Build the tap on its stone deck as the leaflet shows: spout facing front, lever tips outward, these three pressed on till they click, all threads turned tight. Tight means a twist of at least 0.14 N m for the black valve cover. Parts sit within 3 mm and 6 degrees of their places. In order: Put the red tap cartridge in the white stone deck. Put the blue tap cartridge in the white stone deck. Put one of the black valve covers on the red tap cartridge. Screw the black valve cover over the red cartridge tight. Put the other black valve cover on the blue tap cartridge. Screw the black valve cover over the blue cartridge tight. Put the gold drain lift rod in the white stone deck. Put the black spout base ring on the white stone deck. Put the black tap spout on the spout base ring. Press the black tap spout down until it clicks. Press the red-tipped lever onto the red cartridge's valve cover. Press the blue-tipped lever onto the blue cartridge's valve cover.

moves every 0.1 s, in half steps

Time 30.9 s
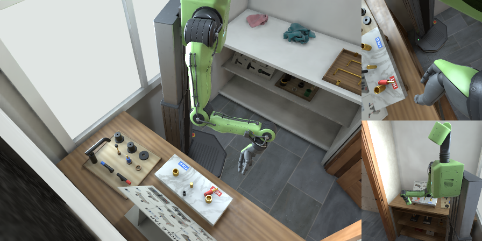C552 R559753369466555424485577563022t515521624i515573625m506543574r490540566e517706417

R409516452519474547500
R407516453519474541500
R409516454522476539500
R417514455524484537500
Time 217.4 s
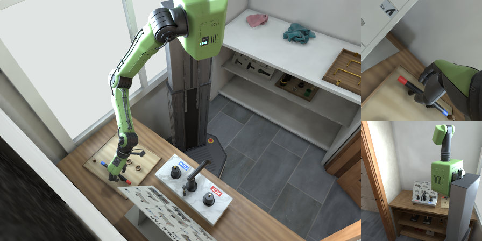C552 R416775378488599509442500418033t515523625i523571626m506571625r491541566e423691459

R502528498502496498500
R502518498500498498500
R500508500
hold
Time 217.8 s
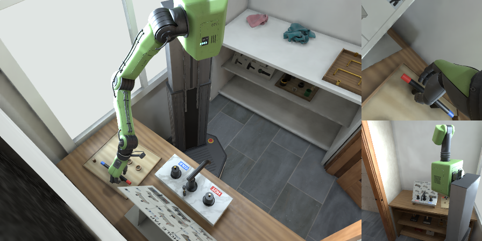C552 R416779378489599509443501418033t515523625i523571626m506571625r491541566e426694458

hold
Rt500505500i500494500m500496500
Ri500493500m500495500
Rt500505500i500493500m500495500
Rt500505500i500493500m500495500
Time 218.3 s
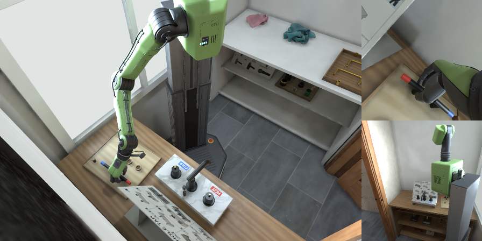C552 R416779378489599509443501418022t515528625i523564626m506566625r491541566e426694458

Rt500504500i500493500m500495500
Rt500504500i500493499m500495500
Rt500505500i500492499m500494500
Rt500500499i500498499m500494500
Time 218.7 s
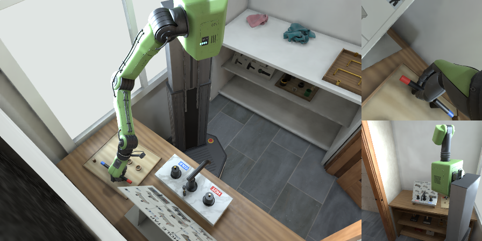C552 R416779378489599509443501418013t515531625i524558626m506560626r491541566e426694458

Rt501506499i499496499m500498499
Rt502516495i498492497m499494496r499500498
Rt503526491i498488496m499491495r499500497
Rt503528489i497486494m499489494
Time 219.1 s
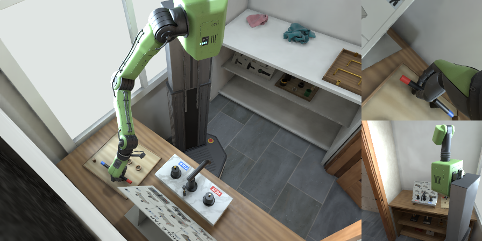C552 R416779378489599509443501418011t515532625i524557626m506559625r490541564e426694458

R500498500i497485494m500488494r500500497
R500486500r500500497
R502472500498502502500
R502458500498504504500i496486494r500501497
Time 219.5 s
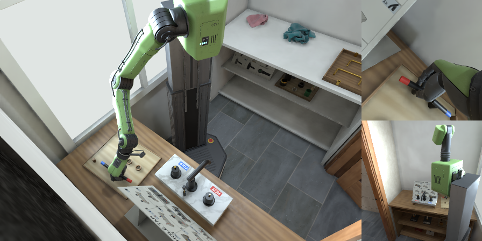C552 R416776378488599509443500418010t515533625i525556626m507558625r490541560e424692459

R502444500498502508500
R502426500500496512500
R504414500502490518500r500501498
R506404500502486522500
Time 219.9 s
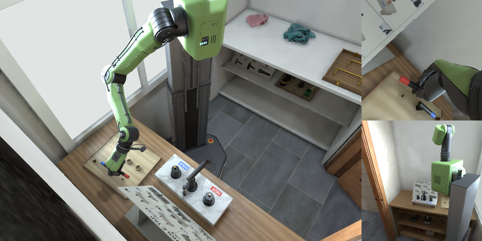C552 R416760378479597508445495417010t515533624i524556626m507558625r490542558e416684459

R506398500502484524500
R508396498502484526500
R510396498500486526500
R516400494496496522500
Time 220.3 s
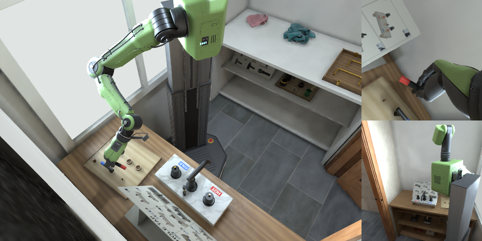C552 R417737377460592505457486411010t515533624i524556626m507558625r490543557e406669454

R518406490490510516500
R518420488486522506500
R516434488484530500500
R516448490484532496500
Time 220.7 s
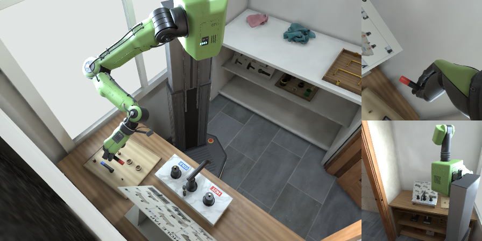C552 R421719375455589502446475419010t515533624i524556626m507558625r490543557e406668448

R514456490486530494500
R510466492488526494500
R508474494490520494500
R506484498494512496500t505527489r500501499
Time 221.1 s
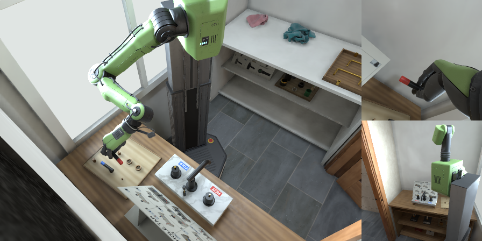C552 R424711373460592502430471434010t515533624i524556626m507558625r490543557e411673444

R502494500
hold
hold
hold
B500500501
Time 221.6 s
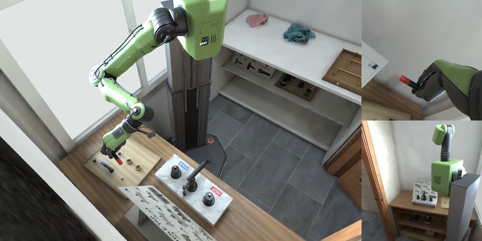C552 R424710373461592502429471436010t515533624i524557626m507558625r490544556e411674444

B500500507
B500500520
B500500535
B500500548
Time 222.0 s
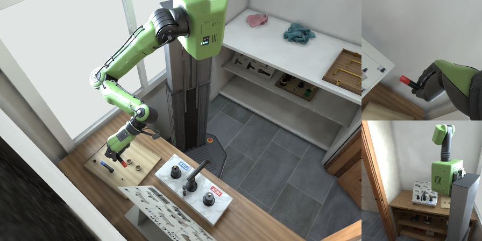C552 R431711368461592500433471432010t515533624i524557626m507558625r490544556e414674438

R504498496 B500500558
B500500566
B500500570
B500500572
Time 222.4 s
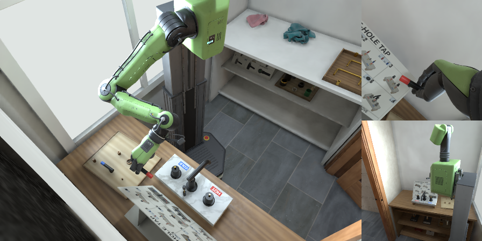C552 R454710355461592493445471422010t515533624i524557626m507558625r490544556e427674419

B500500571
B500500567
B500500560
B500500551
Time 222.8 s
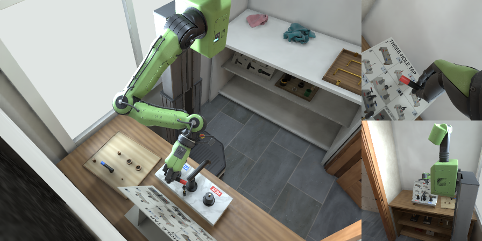C552 R488710345464592485465471411010t515533624i524557626m507558625r490544556e445674403

B500500539
R499500502 B500500526
B500500512
R496500502
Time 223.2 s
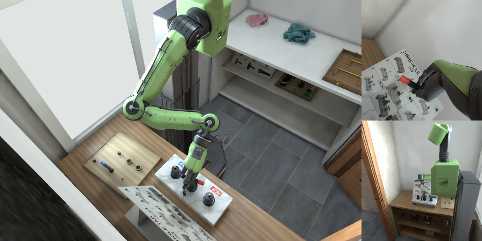C552 R501710344465592481473471408010t515533624i524557626m507558625r490544556e453674398

hold
hold
hold
hold
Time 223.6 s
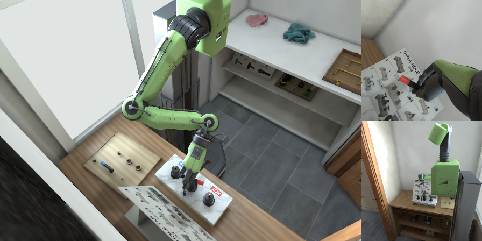C552 R500711344465592481473471408010t515533624i524557626m507558625r490544556e453674398

R507508500501506494500
R514518499503514488500
R523528497504520482500
R528538496506524478500
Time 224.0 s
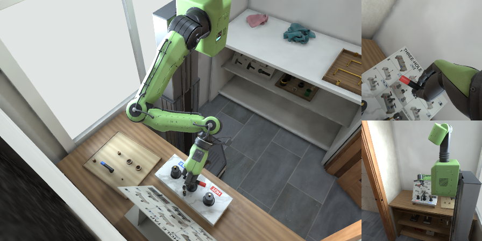C552 R503714344472595486462476411010t515533624i524557626m507558625r490544556e457680400

R534544497509526477500
R539548498511526478500
R542554497512526480500
R544558497512526480500
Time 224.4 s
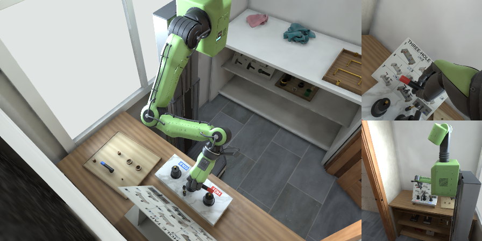C552 R512726344486599499442491419010t515533624i524557626m507558625r490544556e470691403

R546562498511524481500
R546560498512522484500
R536544499509516489500
R522528499504510493500
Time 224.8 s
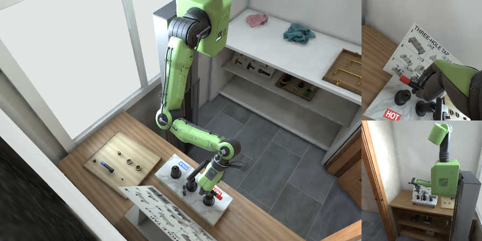C552 R521737343498600508430504429010t515533624i524557626m507558625r490544556e483697404

R510512499
hold
R500498500500500500500
hold
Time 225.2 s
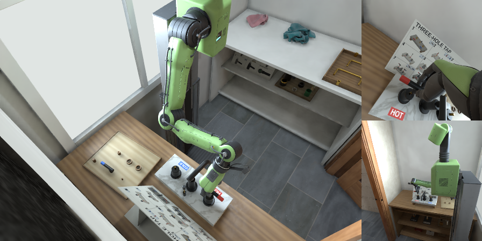C552 R523740343500600510428507431010t515533624i524557626m507558625r490544556e485697405

R502500501
R502506501
R501514503501498498500
R499518502
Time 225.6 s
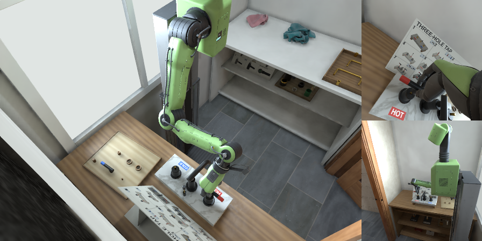C552 R523741343501600510428507431010t515533624i524557626m507558625r490544556e485698405

R499520502501498498500
R500520500501496498500
R500518500
R500510500m498489495
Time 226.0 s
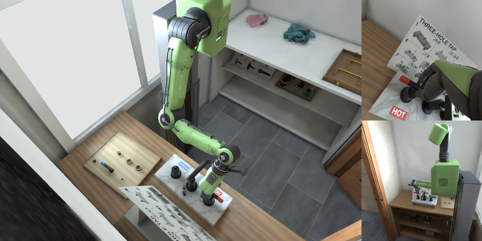C552 R523746343501599511430509430010t516533624i524557626m507558625r490544556e485698406

hold
hold
R500502500500498500500t505532486i497483493m499487494
R499506502t508546472i495475487m499479488r500499501
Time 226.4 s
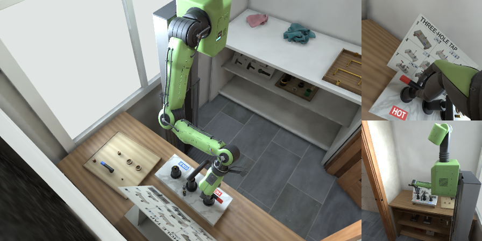C552 R523746343501599511430509429010t516533624i524557626m506558625r490544556e485698406

R499512502t509551465i493472485m499476486
R498514503501500498500t509552465i492471485m499475486
R497520505i493470484
R495528504501498498500r500501499
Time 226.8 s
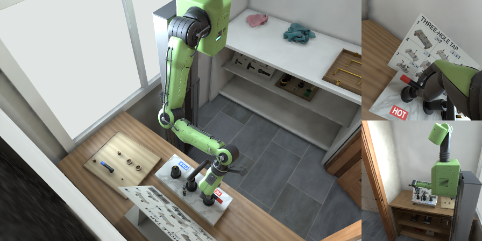C552 R523747344502599510430509429009t516534624i525557626m506558625r490543557e485698407

R495530504t508551465m499474484
R495528504
hold
hold
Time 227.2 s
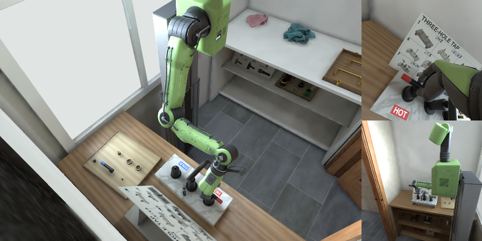C552 R523748344503599510431509428007t515536623i525557626m505558625r490544556e484699407

R493522500503498502500t507544472i493473486m499476486
R495516501503494502500t506539479i494477489m499480489
R496508500502490504500t505534483i495480491m499482491
R498500499501488503500t503531486i495481492m499484492
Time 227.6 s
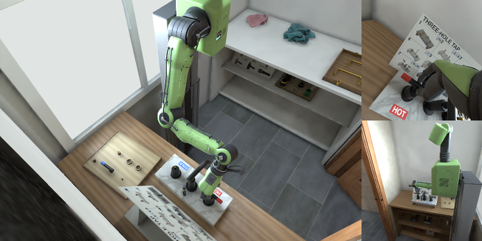C552 R523748344502599511433509426008t516536623i526557626m507559625r490544556e484699407

R499496497499488502500t502529487i494482492m497485492
R502492497499490502500t501528488i494483493m497486493
Rt501527488m498487493
R501492498t501526489i497483493m499488494
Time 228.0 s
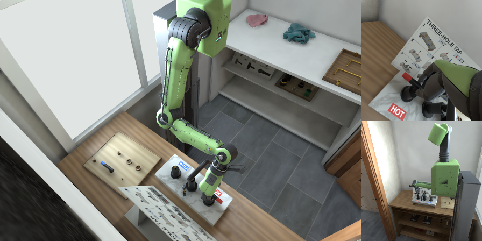C552 R523748344499599511438508422009t517535624i524558626m507558625r490544556e482699408

Rt501526490
Rt501525490i496484494
Rm500489495
R502496501i496485494
R501498503t500519493i498488496m500492496
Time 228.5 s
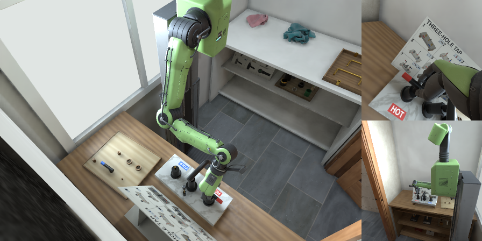C552 R523748344499599511438508422009t517534624i524558627m506558626r490544556e482699408

Rt500506499i499496499m499497499
Rt500499500i500501500m499500500
Rt500498500i500502500m499502500
R501500503t500497499i500503499m500503499
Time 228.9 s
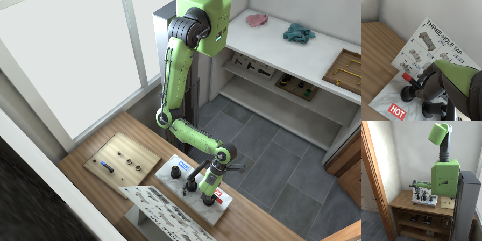C552 R523748344500599511439508422013t517532624i525560627m506560626r490544556e482699408

Rt500496499i499503499m500504499
Rt499491500i500511498m500509499r500498504
Rt499494501i499509499r500497506
Ri499505500r500497507
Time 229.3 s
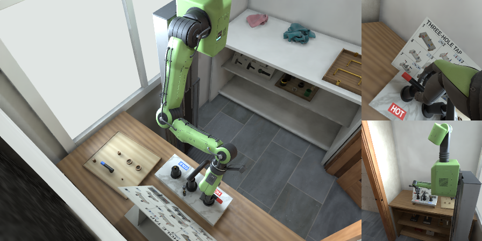C552 R523748344500599511439508421029t516525624i524570625m506568625r490541559e482699408

Rt499499500r500499506
R500498500i500499500
R500488500r500500502
R500476500499502502500t500499500i500501500m501501500
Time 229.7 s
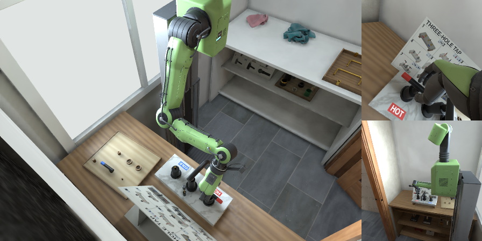C552 R523747344499599510439508421031t515524624i524570625m506570625r490540565e482698408

R500462500496502502500i500501500r500500501
R502448501495500501500t500499500
R501430503490496501500
R500418504486492501500
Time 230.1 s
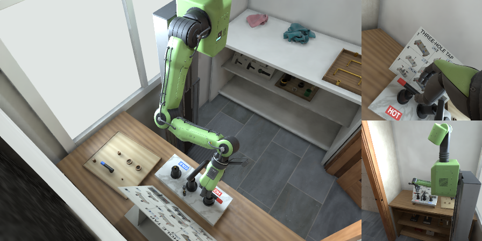C552 R523735344498600505439503421033t515523624i524571625m507571625r490540566e480696405

R498416503483488501500
R498424503483488501500
R501446503488492500500
R502468501495496501500
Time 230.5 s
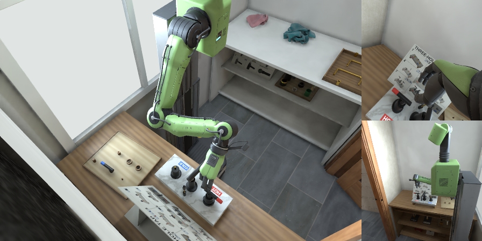C552 R523719344498600493445493417033t515523624i524571625m507571625r490540566e474692402

R500484500
hold
hold
hold
B500500498
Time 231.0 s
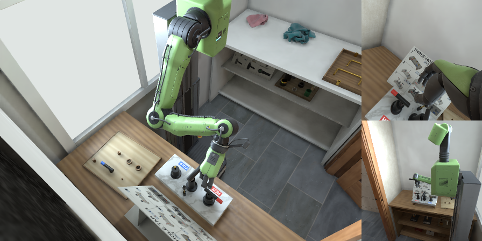C552 R523717344497600492446492416033t515523624i524571625m507571625r490540566e474691401

B500500490
B500500478
B500500466
R497500501498500499500 B500500457
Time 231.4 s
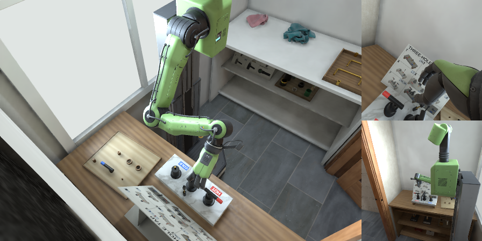C552 R514717344496600493441492420033t515523624i524571625m507571625r490540566e468691404

B500500448
B500500440
B500500433
R500500500 B500500428
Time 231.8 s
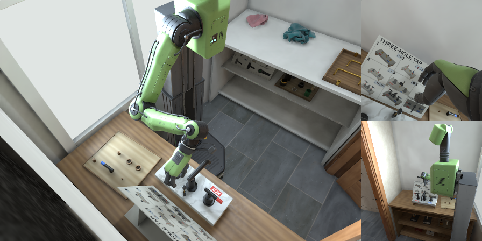C552 R487717346496600493427492432033t515523624i524571625m507571625r490540566e452691414

B500500425
R498500501 B500500423
R500500502 B500500423
B500500425
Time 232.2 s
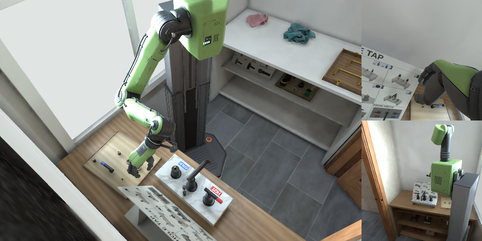C552 R452718357494600494413492451033t515523624i524571625m507571625r490540566e435691430

B500500428
B500500433
B500500439
B500500447
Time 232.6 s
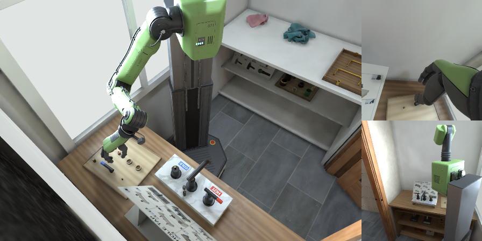C552 R425718372493600495405492470033t515523624i524571625m507571625r490540566e423691448

B500500456
B500500466
B500500476
R501498498 B500500488
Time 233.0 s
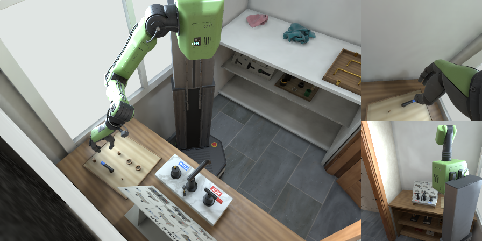C552 R412718383492600496402492480033t515523624i524571625m507571625r490540566e418691458

R503498497
hold
hold
R500500500
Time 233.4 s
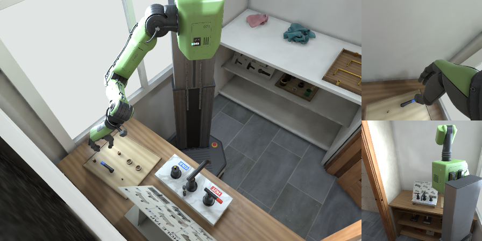C552 R411717383493600496402492481033t515523624i524571625m507571625r490540566e418691459

hold
hold
R498512501502494501500
R495526503502488501500
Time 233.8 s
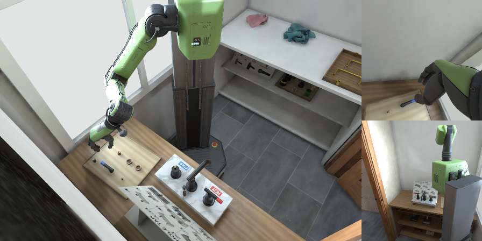C552 R411718383492600497403492479033t515523624i524571625m507571625r490540566e418691459

R489548507505480503500
R486564510507472504500
R484574510507466504500
R482580511505464503500
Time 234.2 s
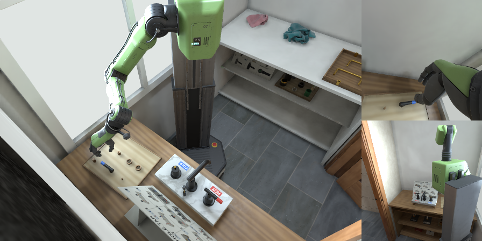C552 R408731385490600500409491459033t515523624i524571625m507571625r490540566e416691468

R480586511504466501500
R480590511504466499500
R481594513501464498500
R479596514499466498500
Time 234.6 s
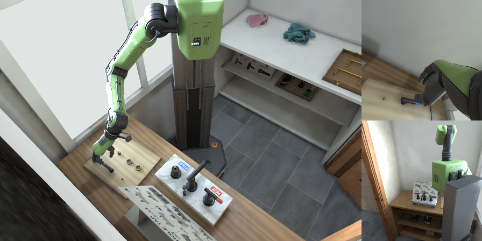C552 R403752388490599500423492436033t515523624i524571625m507571625r490540566e416691477

R479592514497472497500
R480582511497476497500
R486558508495484497500
R493534504495490497500
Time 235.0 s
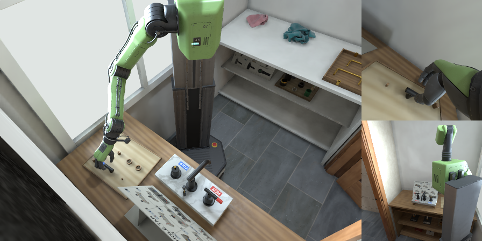C552 R399768390492600498435493424033t515523624i524571625m507571625r490540566e419694479

R496514501
hold
hold
R501506498
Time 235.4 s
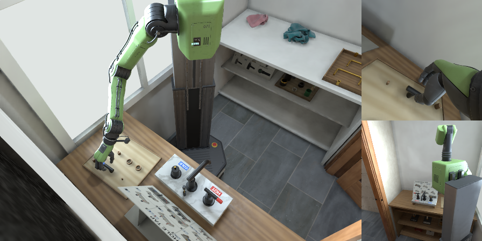C552 R399771391493600496437492422033t515523624i524571625m507571625r490540566e419694480

R501514498
R501524498501498498500
R501530498
R500526500
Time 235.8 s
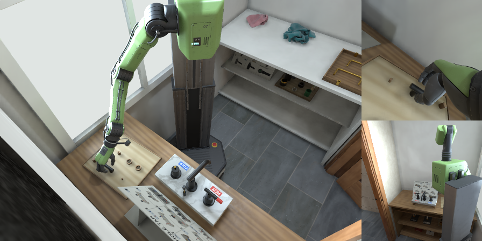C552 R399777390495600497438494422033t515523624i524571625m507571625r490540566e422696477

R500518500500498500500
R500510500500498500500
hold
hold
Rt500504500i500496500m500496500
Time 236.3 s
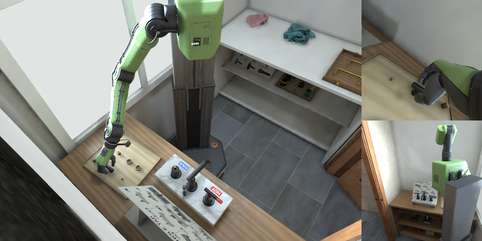C552 R399779390495600496439494421033t515523624i524571625m507571625r490540566e424697476

Rt500505500i500495500
Ri500495500m500495500
Rt500504500i500495500m500495500
Rt500504500i500495500m500495500
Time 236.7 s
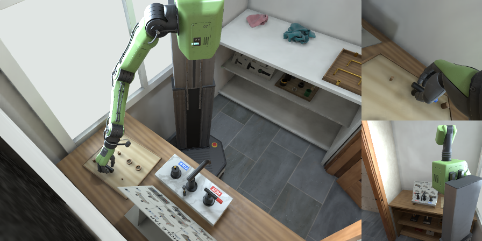C552 R399779390495600496439494421020t515529624i524564626m507564625r490540566e424697476

Rt500504500i500495500m500495500
Rt500504500i500494500m500495500
Rt500504500i500494500m500495500
Rt499500500i500498500m499500500
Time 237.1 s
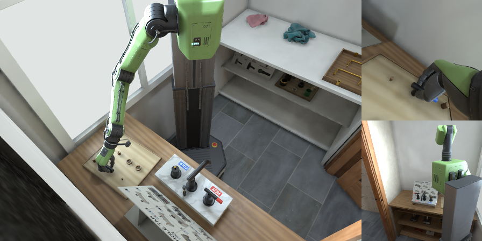C552 R399779390495600496439494421013t515531625i524559626m507559626r490540566e424697476

Rt501510497i499496498m499496498r500500499
Rt502520493i498491496m499492496r500500497
Rt503526490i498488495m499489495
R502496499t503524490r500500497
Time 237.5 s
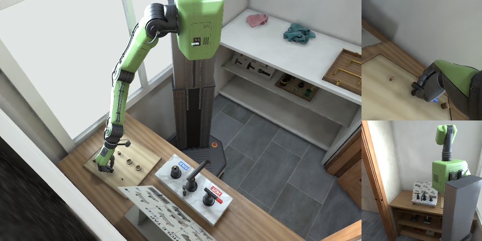C552 R399779390495600497439494421010t515534624i524558625m506559625r490540563e424697476

R502486499500502500500t503524491i498487495m500488495r500500497
R502472499500504500500i497487495
R504456501501506502500r500501497
R512444505500508500500
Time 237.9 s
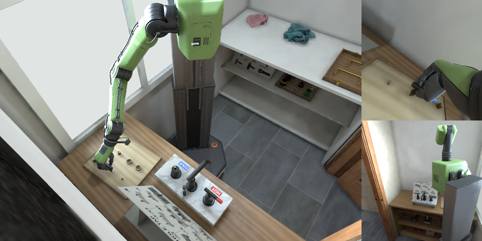C552 R399771390494600497436493424010t515533624i523558625m507558625r490541560e421695478

R530434511499514498500r500501497
R548430519501520496500
R564436525499526490500
R573448528498530486500t502524490r500501498
